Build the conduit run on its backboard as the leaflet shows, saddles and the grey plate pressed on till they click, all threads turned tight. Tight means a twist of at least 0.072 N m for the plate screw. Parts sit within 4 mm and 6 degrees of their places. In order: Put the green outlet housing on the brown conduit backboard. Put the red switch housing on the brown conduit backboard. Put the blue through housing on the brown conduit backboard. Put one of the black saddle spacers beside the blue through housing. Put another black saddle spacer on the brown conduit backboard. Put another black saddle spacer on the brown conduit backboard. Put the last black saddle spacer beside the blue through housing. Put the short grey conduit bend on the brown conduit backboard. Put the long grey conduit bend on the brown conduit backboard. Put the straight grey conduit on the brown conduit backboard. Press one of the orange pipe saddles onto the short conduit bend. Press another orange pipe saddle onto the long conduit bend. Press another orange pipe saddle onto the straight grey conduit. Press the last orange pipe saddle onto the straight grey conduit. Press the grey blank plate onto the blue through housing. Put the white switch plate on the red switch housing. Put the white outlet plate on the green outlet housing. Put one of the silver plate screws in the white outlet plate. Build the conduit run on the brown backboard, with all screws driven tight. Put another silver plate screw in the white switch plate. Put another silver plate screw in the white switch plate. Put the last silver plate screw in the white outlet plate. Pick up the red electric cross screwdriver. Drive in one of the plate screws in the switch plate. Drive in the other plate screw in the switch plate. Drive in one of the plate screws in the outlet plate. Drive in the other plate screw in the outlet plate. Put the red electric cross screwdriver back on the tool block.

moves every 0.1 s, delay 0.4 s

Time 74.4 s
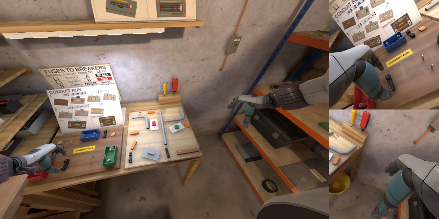C545 R602617353499600499487501599119t521486652i530630654m506630655e641473264 L362649303500600500520500402041t521485653i521399655m509446592e330518199 E492545

L533492506500519500500t500489500i501511500
L534494507500520500500t500490500i501510500
L535497506500520499500t500492500i501505500e500494522
L535498506500520499500t500497500i500504500e501494527
L536499506500520499500t500500499i500501500e501494529
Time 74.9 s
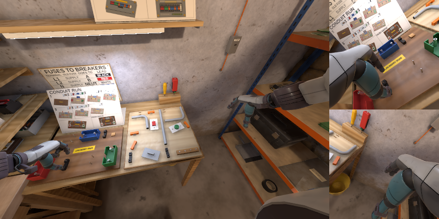C545 R602617353500600499487501599119t521486652i530630654m506630655e641473264 L370643305500600500506500400029t521477653i522408655m509446592e331514201 E492545

L536499507500520499500t501496499i501506499m500500499e502492533
L535500506500520499500t500499500i500501500m500500501e504490537
L535500507500520499500t500497499i500504499m500499500e507487543
L535501506500521499500t500491498i501509498m500500497e511484549
L536500507500521499500t500500501i500498500m500500501e514482552
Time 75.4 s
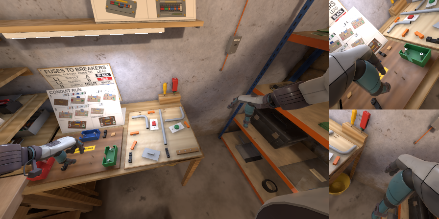C545 R602617353500600499487501599119t521486652i530630654m506630655e641473264 L388641308499600500471500404015t521467653i523418655m509446593e331512212 E492545

L536499507500520500500m500500501e516483551
L536500507500520500500t500505501
L535500506500520499500
L535500507500520499500
L535500507499520499500
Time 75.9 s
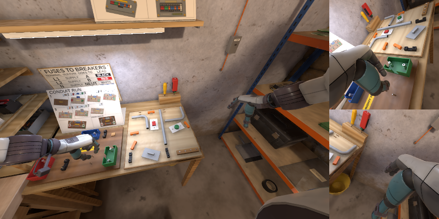C545 R602617352500600499487501599119t521486652i530630654m506630655e641473264 L406641310499600500439500420004t522460652i524425653m509446591e335505233 E492545

L536501506499521499500
L536502506500521499500
L536504507500520499500
L536506507500519500500
L535509506500517500500
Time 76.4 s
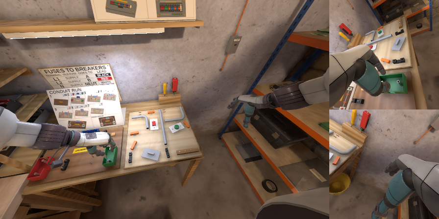C545 R602617353500600499487501599119t521486652i530630654m506630655e641473264 L424641314499600500416499446012t521465653i523419654m509445593e347497260 E492545

L527514505500512499500
L518516503500507499500
L508511501
hold
hold
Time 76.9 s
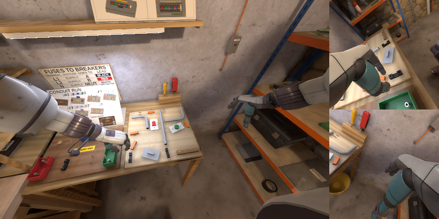C545 R602617353500600499487501599119t521486652i530630654m506630655e641473264 L442644317499600500403499478013t521465653i523419654m509445593e365494285 E492545

hold
L500500500500501500500
hold
L500500501500500500500
hold
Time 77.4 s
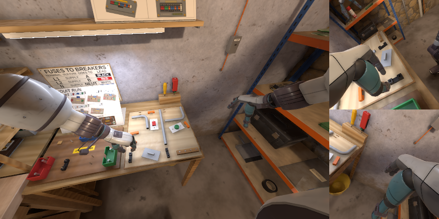C545 R602617353500600499487501599119t521486652i530630654m506630655e641473264 L448648317499600500401499484013t521465653i523419654m509445593e368498291 E492545

L500501500
L501507500
L502515500
L502521499500501499500
L501522500
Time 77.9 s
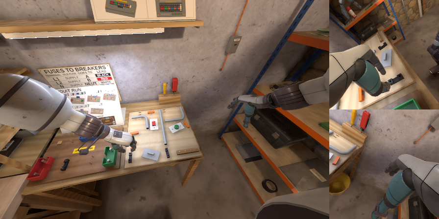C545 R602617352499600499487501599119t521486652i530630654m506630655e641473264 L447648317499600500401500484013t521465653i523419654m509445593e368498291 E492545

L500519500
L500515500
L500508500
hold
hold
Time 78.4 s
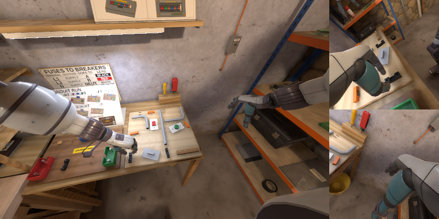C545 R602617352499600499487501599119t521486652i530630654m506630655e641473264 L448655317500600500401500485013t521465653i523419654m509445593e366506293 E492545

Lt500499500
Lt500496500i500503500
hold
Lt500496500
Lt500497500i500503500
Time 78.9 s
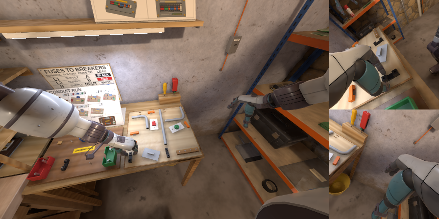C545 R602617353499600499487501599119t521486652i530630654m506630655e641473264 L448659317500600501401500485012t521465653i523419654m509445593e365510294 E492545

Lt499497500i500503500
Lt499497500i500503500
Lt500497500i501503500
Lt500499500i500501500
Lt501495499i501505499m500500499
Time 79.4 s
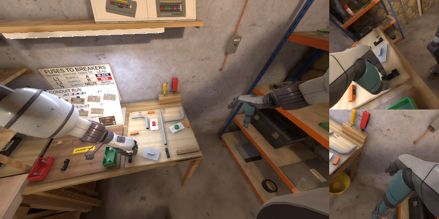C545 R602617352499600499487501599119t521486652i530630654m506630655e641473264 L448659317500600501401500485005t522460653i523422654m509445593e365510294 E492545

Lt502488496i502512496m500501496
Lt502483494i503517494
Lm500500496
Lt501484495i502516495m500500496
Lt502484495m500500496
Lm500500496
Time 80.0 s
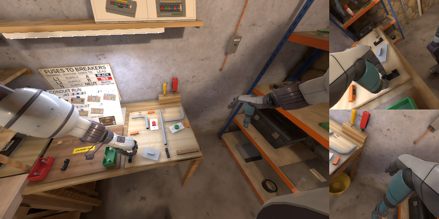C545 R602617352499600499487501599119t521486652i530630654m506630655e641473264 L448659317500600501401500485001t521457653i524425654m509446591e365510294 E492545

Lm500500496
hold
L500495500i503516494m500500496
L500484500
L496473500
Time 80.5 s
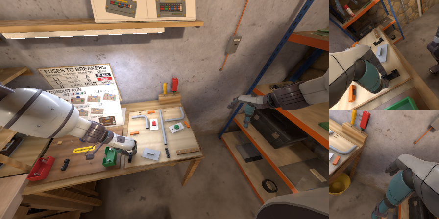C545 R602617352499600499487501599119t521486652i530630654m506630655e641473264 L448659317500600501401500485000t521456652i524426654m509446585e365510294 E492545

L488466499m500498498
L475469497
L460476497500499501500
L448486496e492475473
L443493496499499500500e486486472
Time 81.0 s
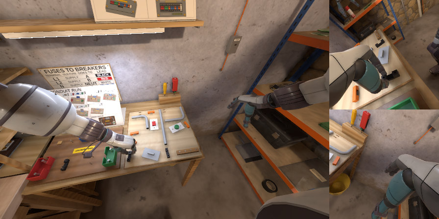C545 R602617352499600499487501599119t521486652i530630654m506630655e641473264 L448654317500600501401501485000t521456652i524426654m509446580e366504292 E492545

L441498495499499500500e484492473
L441502495
L443502496499499501500
L445505496499499501500
L454510496499499501500
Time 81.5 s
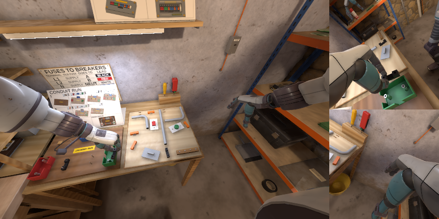C545 R602617353499600499487500599119t521486652i530630654m506630655e641474264 L427643317501600502401501484001t521456652i525426654m509444578e362490279 E492545

L467513497t504484495
L481511499
L492507500
hold
L501500499
